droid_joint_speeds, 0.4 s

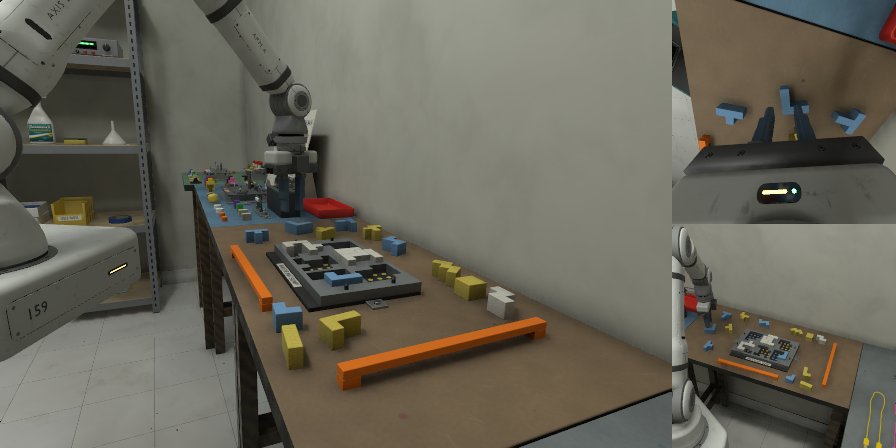R joints -50 31 105 -1 44 -86, 400 398 64, 1 -1 -100, 69 73 0, 27. Torso joints 437. Camera 583 -454 221, -9 97 -22, 99 10 2

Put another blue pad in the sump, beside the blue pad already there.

[-0.01, 0.03, -0.01, 0.02, -0.03, -0.02, 0.75, 0.000]
